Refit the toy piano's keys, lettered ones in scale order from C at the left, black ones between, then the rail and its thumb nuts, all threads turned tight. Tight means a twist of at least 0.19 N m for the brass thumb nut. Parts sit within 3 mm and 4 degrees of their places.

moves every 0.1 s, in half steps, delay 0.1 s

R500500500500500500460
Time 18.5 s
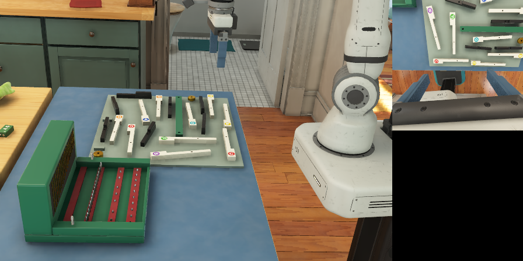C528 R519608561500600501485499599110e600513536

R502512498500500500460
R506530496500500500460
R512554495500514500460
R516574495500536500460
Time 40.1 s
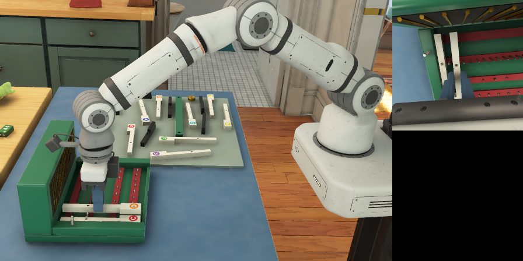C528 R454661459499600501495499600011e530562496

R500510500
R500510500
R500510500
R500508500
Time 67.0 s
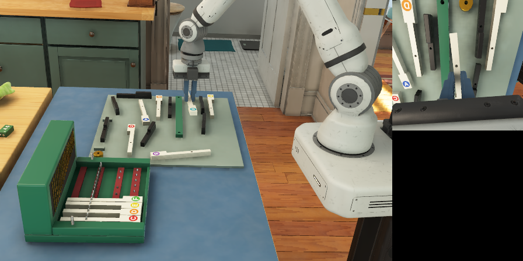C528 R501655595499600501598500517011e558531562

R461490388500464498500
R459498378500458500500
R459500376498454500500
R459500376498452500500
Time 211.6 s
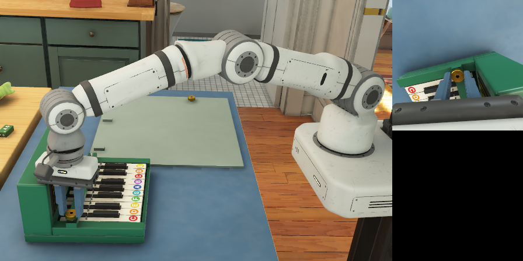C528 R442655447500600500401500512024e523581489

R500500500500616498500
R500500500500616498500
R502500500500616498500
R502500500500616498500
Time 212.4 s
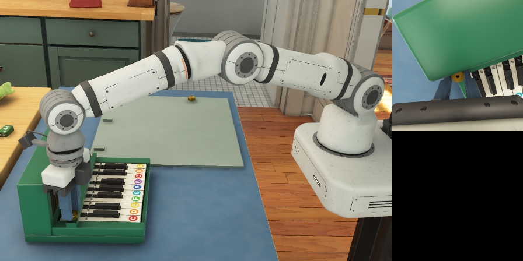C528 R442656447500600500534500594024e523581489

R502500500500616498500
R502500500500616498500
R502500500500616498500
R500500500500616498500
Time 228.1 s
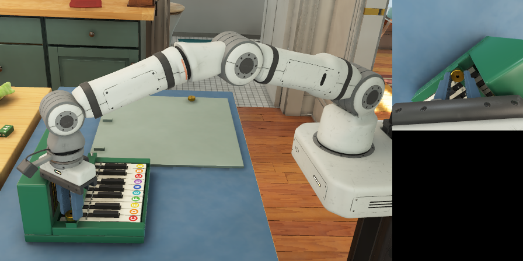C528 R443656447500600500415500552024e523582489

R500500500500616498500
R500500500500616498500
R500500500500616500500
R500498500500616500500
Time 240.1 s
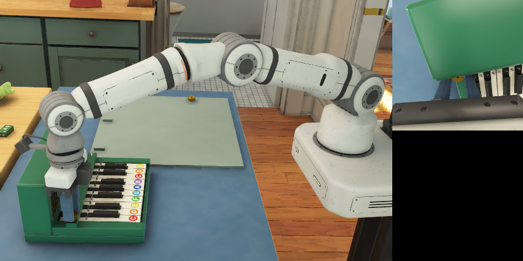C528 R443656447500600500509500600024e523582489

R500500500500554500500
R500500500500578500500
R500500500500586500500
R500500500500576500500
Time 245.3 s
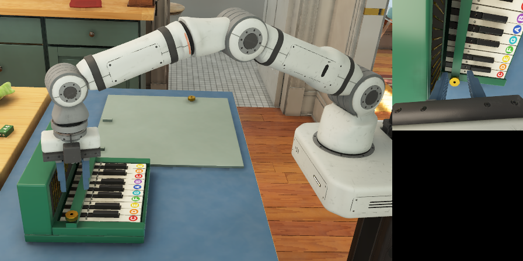C528 R443646460500600500596500527035e525570495

R500498634500506500500
R500498634500506500500
R500498634502508500500
R500498634502508500500
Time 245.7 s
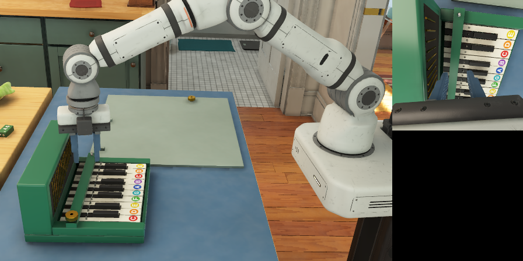C528 R443646488499600499597501523035e527558510

R504498634500508500500
R510500635500508500500
R516500633502508500500
R524502629502508500500
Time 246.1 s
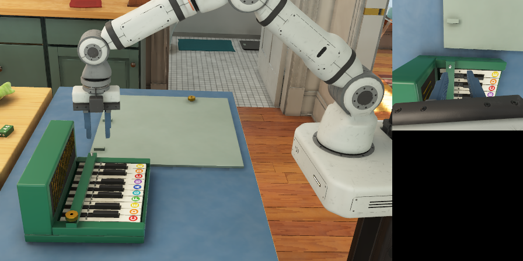C528 R445646516499600499598501517035e529551524

R534504630500508500500
R544504628500508498500
R551506624502510498500
R557508621502510500500
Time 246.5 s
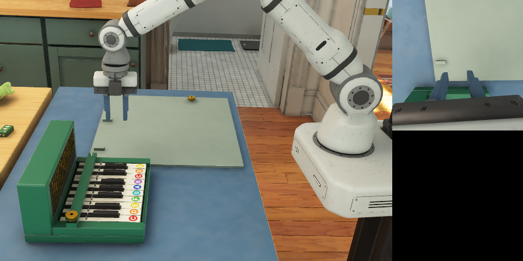C528 R453647543500600499599500511035e534545537

R563508619500508500500
R565508619500508500500
R563508617502508500500
R563508617502508500500
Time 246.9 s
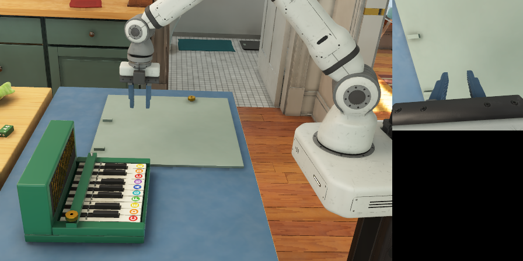C528 R467649568499600499600501505035e541540549

R565508617500508498500
R565508619500508498500
R565508619502508500500
R565510617502508500500
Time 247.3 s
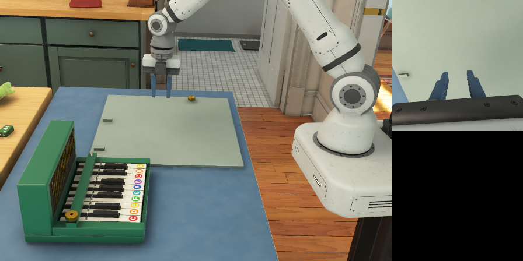C528 R481651593500600499600500499035e547538560

R565510617502508500500
R565510619500506500500
R563510615500506500500
R556512601
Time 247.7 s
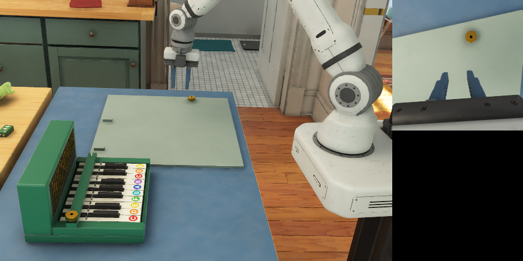C528 R495653617499600499600501494035e553538572

R544520582502504498500
R528532551
R513538525502502500500
R506526508
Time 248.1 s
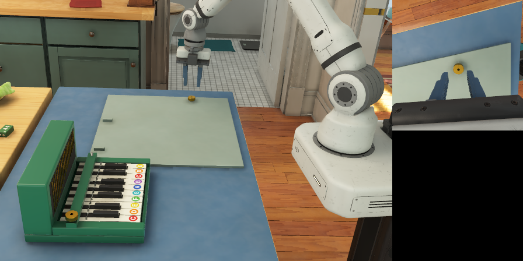C528 R503658632500600500600500492035e556542582

hold
R500500500
hold
hold
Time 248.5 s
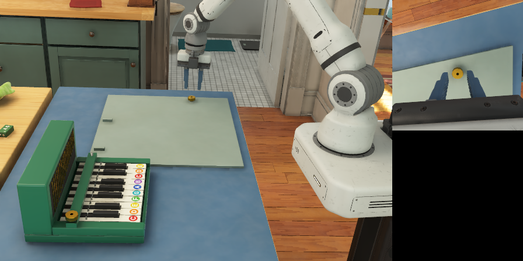C528 R503661633500600500600500491035e555543583

hold
R499516488
R497534480
R497540484
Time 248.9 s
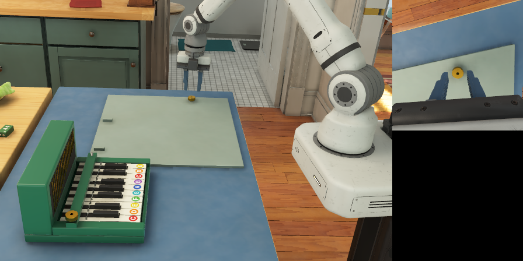C528 R503663631500600500600500491035e555544583

R500534496
R502520500
hold
hold
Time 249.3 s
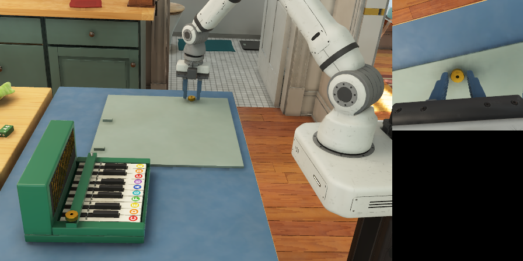C528 R503669630500600500600500491035e552547584

hold
R500500500500500500465
hold
hold
hold
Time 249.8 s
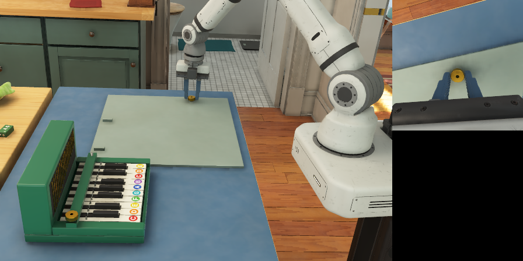C528 R503669630500600500600500491025e552547584

R500496500
R500478500
R500456500500498500500
R496430494500488500500
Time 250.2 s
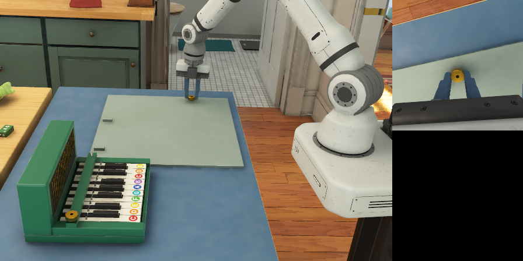C528 R503667630500600500600500491024e553546584

R491414484500478500500
R478426459500472500500
R465450432500470498500
R452478410500464498500
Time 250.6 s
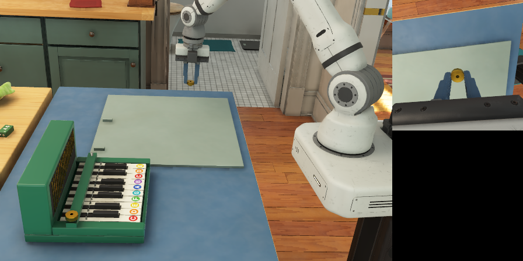C528 R501652626499600500600501505024e557538577

R443492393500456500500
R441498385498450500500
R439498385498448500500
R439500385500446500500
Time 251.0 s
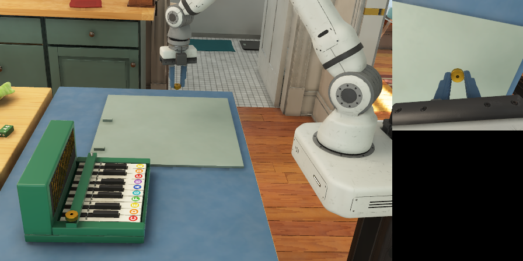C528 R489649605500600501594499535024e553536566

R439500385500444500500
R441500385498444502500
R441500387498444502500
R439500387500444500500
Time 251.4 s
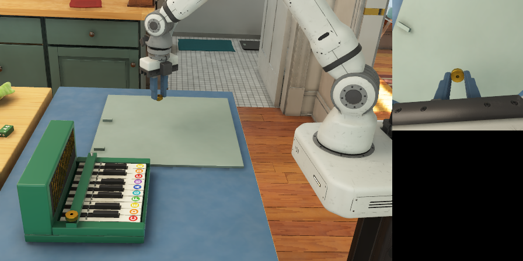C528 R476649581500600501572499569024e547537555

R439500385500444500500
R439500385500446500500
R441498385500450502500
R441498385498452502500
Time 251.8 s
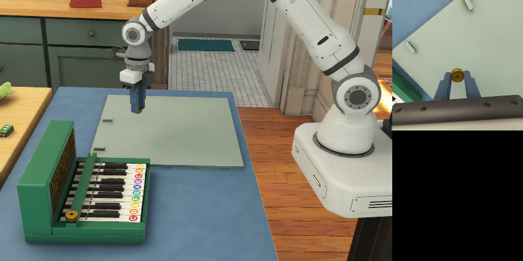C528 R464649560500600501543499590024e539541544

R443500385498454500500
R443500385500458500500
R445500385500464502500
R453500394498478502500
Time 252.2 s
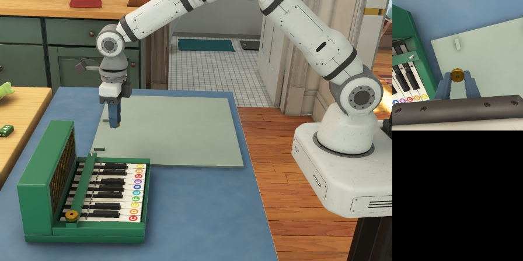C528 R450649533500600501506499600024e532548533

R462502408498490500500
R473508437500496500500
R484514461
R493512484
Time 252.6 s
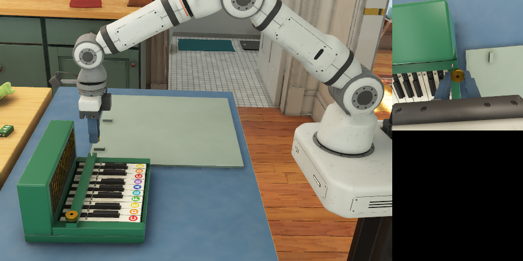C528 R441650514500600501495499600024e526556524

hold
hold
hold
hold
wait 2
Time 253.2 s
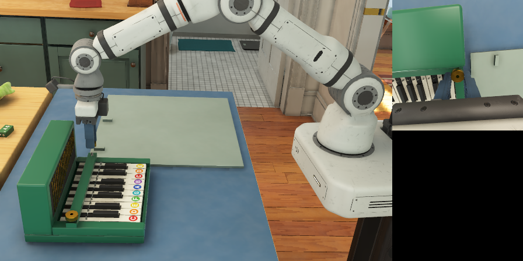C528 R440651512500600501495499600024e525557523

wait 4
R502502500
R502508500
R502510500
R500510500
R500510500
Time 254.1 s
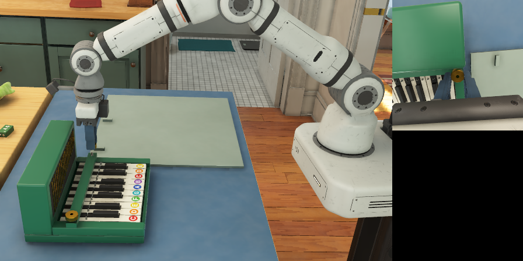C528 R440653512500600501495499600024e525558523

R500508502
R500506502
R500506500
R500506500
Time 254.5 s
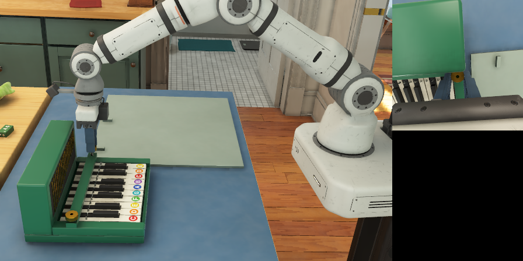C528 R440655512500600501495499600024e524559523

R500506500
R500504500
R500504500
R500500500
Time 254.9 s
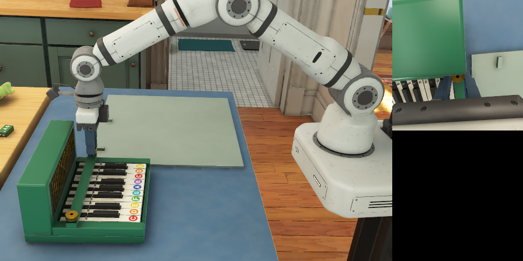C528 R440656512500600501495499600024e524559523

hold
hold
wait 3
R500500500498546500500
R500500498498592500500
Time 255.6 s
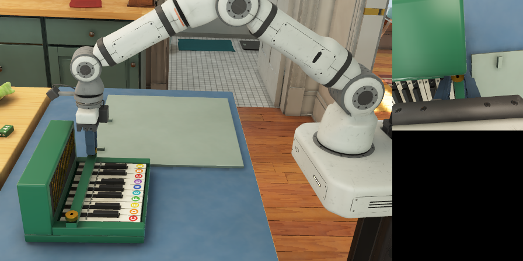C528 R440656512500600501498499600024e524559523

R500500498498612500500
R500500498498612500500
R500500500498612500500
R500500500498612500500
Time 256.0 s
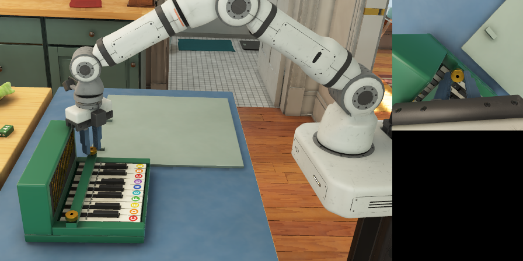C528 R440656512500600501563499578024e524559522

R500500500498612500500
R500500500498612500500
R500500500500612500500
R500500500500606498500
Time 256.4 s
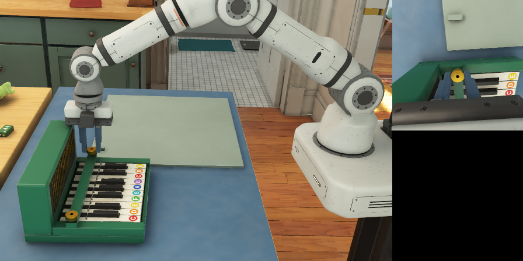C528 R440656512500600500600500497024e524559523

R500500500500568500500
R502498500500526500500
hold
hold
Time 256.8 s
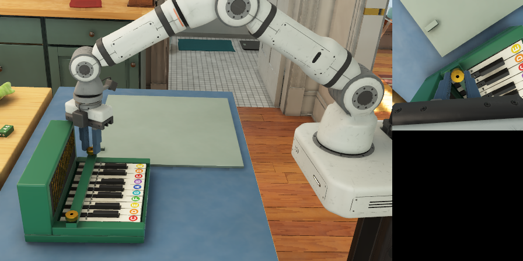C528 R440656512500600500591500458024e524560523

R502500500500500500510
hold
hold
hold
hold
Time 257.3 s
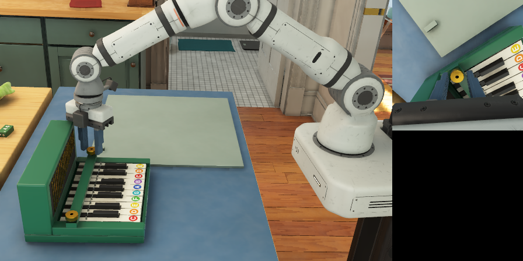C528 R440656512500600500591500458034e524559523

hold
R500500500
R500502500
R500504500
R500504500
hold
R500502500
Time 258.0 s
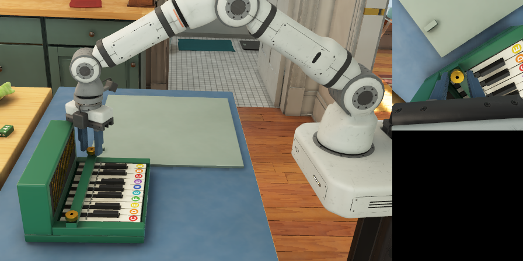C528 R440657512500600500591500458034e523560523

R500504500
hold
R500500500
hold
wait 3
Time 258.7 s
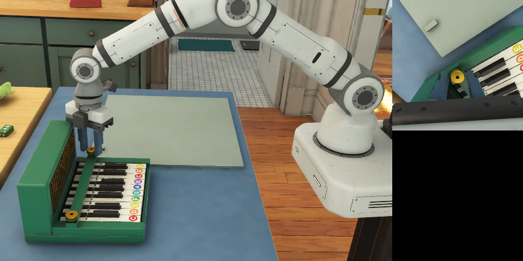C528 R440657512499600500591501458034e523560523

hold
R502494500
R502490500500492498500
R502492502500452500500
R500498502500408500500
R500498502500388500500
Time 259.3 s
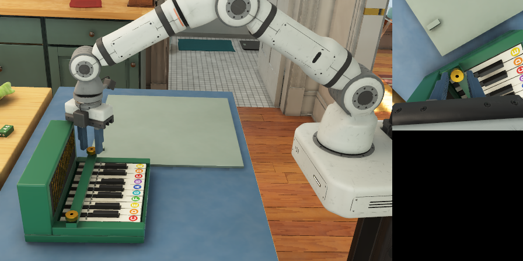C528 R440656512500600500596500471034e524559523

R500498500498384500500
R500500500498382502500
R500500500500382502500
R500500500500382502500
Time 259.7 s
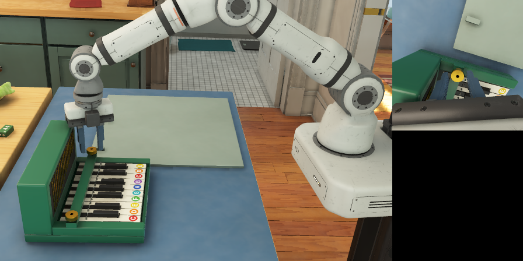C528 R440656512500600500586500552034e524559523

R500498500500382500500
R502498500500384500500
R502500500500384502500
R500500500500382502500
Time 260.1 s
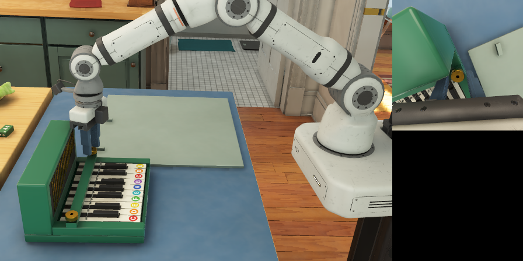C528 R440656512500600500527500596034e524559523

R500500500500382500500
R500500500500382500500
R500500500500384502500
R500498500500384502500
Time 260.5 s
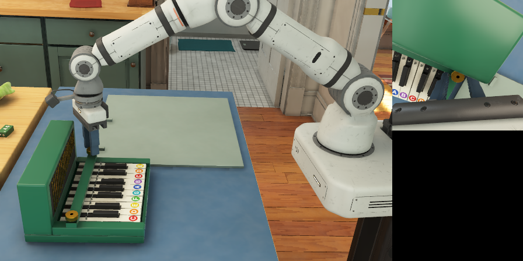C528 R440656512500600500437500577034e523560523

R500498500500382502500
R500500500500382502500
R502500500500384500500
R502498502500384500500
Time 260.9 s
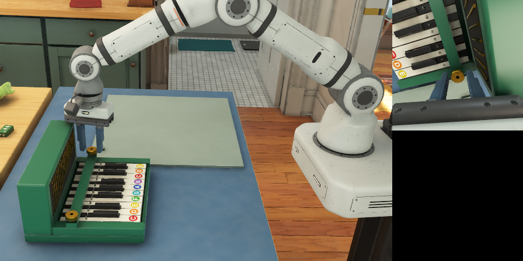C528 R440656512500600500400500503034e524559523

R500500500500382502500
R500500500500382502500
R500498500500390502500
R500498500500430500500
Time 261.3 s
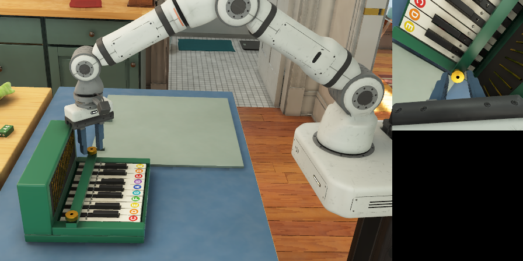C528 R440656512500600500432500426034e524559523

R500500500500474500500
hold
hold
R502498500500500500466
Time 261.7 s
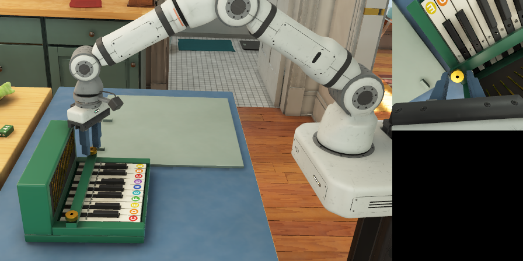C528 R440656512500600500458500409034e523560523

hold
hold
R500500500
hold
hold
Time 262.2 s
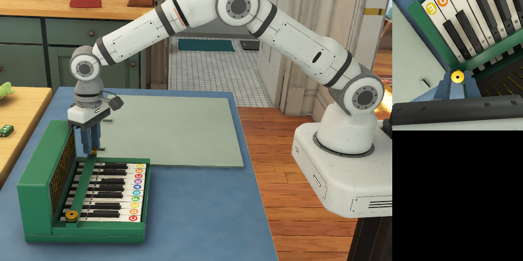C528 R440656512500600500458500409024e524559523

R500500500500508500500
R500500500500548500500
R500500500500590500500
R500500502500612500500
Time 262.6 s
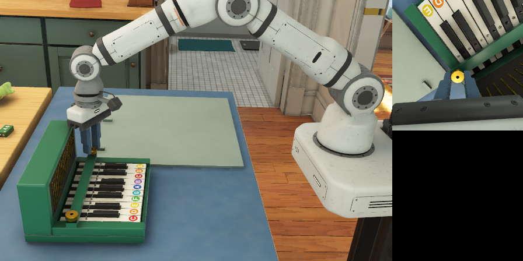C528 R440656512500600500446500416024e524559523

R500500502500616500500
R502500502500616500500
R502500502500616498500
R502500502500616498500
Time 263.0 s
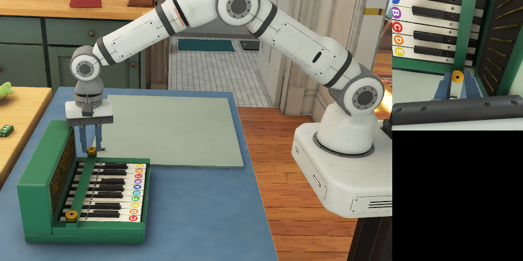C528 R440656512499600500402499483024e524559523

R502500502500616498500
R502500502500616498500
R504500502500618498500
R504500502500618498500
